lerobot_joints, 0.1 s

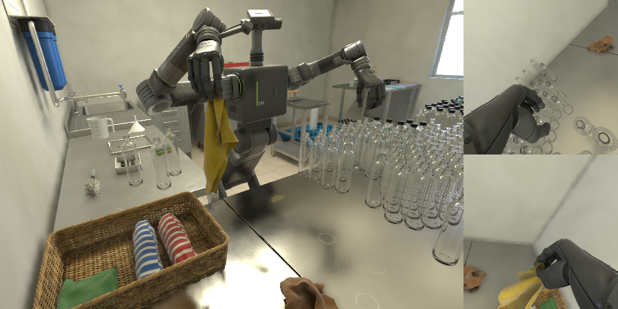R joints 93 78 -52 107 55 -98 57, 440 -500 518, 29 -9 -95, 71 -65 28, 0, tips 14 47 120, 23 56 125, 3 56 125, -13 51 122, -27 53 109. L joints 127 55 -109 119 85 -65 52, 440 180 393, 0 0 -100, -96 27 0, 31, tips 15 -24 124, 21 -70 125, 4 -70 125, -12 -71 121, -27 -72 110. Torso joints 364. Base. Camera 946 -806 604, -77 51 -38, 57 82 -4
{"right_j1.pos": 92.6, "right_j2.pos": 78.0, "right_j3.pos": -51.6, "right_j4.pos": 106.9, "right_j5.pos": 55.0, "right_j6.pos": -98.2, "right_j7.pos": 56.7, "right_grip.pos": 0, "right_thumb_x.pos": 14.3, "right_thumb_y.pos": 47.0, "right_thumb_z.pos": 120.4, "right_index_x.pos": 23.1, "right_index_y.pos": 56.4, "right_index_z.pos": 125.3, "right_middle_x.pos": 3.1, "right_middle_y.pos": 56.1, "right_middle_z.pos": 124.7, "right_ring_x.pos": -12.6, "right_ring_y.pos": 51.3, "right_ring_z.pos": 121.8, "right_little_x.pos": -27.2, "right_little_y.pos": 53.3, "right_little_z.pos": 109.2, "left_j1.pos": 126.6, "left_j2.pos": 54.7, "left_j3.pos": -109.4, "left_j4.pos": 119.3, "left_j5.pos": 84.8, "left_j6.pos": -64.8, "left_j7.pos": 51.9, "left_grip.pos": 32, "left_thumb_x.pos": 14.9, "left_thumb_y.pos": -23.9, "left_thumb_z.pos": 124.0, "left_index_x.pos": 21.0, "left_index_y.pos": -69.7, "left_index_z.pos": 125.3, "left_middle_x.pos": 4.1, "left_middle_y.pos": -69.9, "left_middle_z.pos": 125.2, "left_ring_x.pos": -12.5, "left_ring_y.pos": -70.6, "left_ring_z.pos": 121.4, "left_little_x.pos": -27.4, "left_little_y.pos": -72.0, "left_little_z.pos": 109.5, "t1.pos": 364.2, "forward.pos": 0.0, "left.pos": 0.0, "turn_left.pos": 0.0}

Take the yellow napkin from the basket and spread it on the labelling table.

{"right_j1.pos": 97.2, "right_j2.pos": 73.0, "right_j3.pos": -54.1, "right_j4.pos": 105.5, "right_j5.pos": 59.0, "right_j6.pos": -101.2, "right_j7.pos": 57.8, "right_grip.pos": 0, "right_thumb_x.pos": 18.5, "right_thumb_y.pos": 65.9, "right_thumb_z.pos": 110.7, "right_index_x.pos": 20.2, "right_index_y.pos": 40.4, "right_index_z.pos": 118.4, "right_middle_x.pos": 4.0, "right_middle_y.pos": 48.3, "right_middle_z.pos": 121.1, "right_ring_x.pos": -12.6, "right_ring_y.pos": 51.2, "right_ring_z.pos": 121.8, "right_little_x.pos": -28.0, "right_little_y.pos": 53.5, "right_little_z.pos": 109.2, "left_j1.pos": 126.9, "left_j2.pos": 54.7, "left_j3.pos": -109.3, "left_j4.pos": 119.2, "left_j5.pos": 85.1, "left_j6.pos": -65.0, "left_j7.pos": 51.7, "left_grip.pos": 32, "left_thumb_x.pos": 15.0, "left_thumb_y.pos": -23.7, "left_thumb_z.pos": 124.1, "left_index_x.pos": 21.0, "left_index_y.pos": -69.0, "left_index_z.pos": 125.3, "left_middle_x.pos": 4.1, "left_middle_y.pos": -69.8, "left_middle_z.pos": 125.2, "left_ring_x.pos": -12.5, "left_ring_y.pos": -70.7, "left_ring_z.pos": 121.4, "left_little_x.pos": -27.4, "left_little_y.pos": -72.2, "left_little_z.pos": 109.5, "t1.pos": 362.2, "forward.pos": 0.0, "left.pos": 0.0, "turn_left.pos": 0.0}
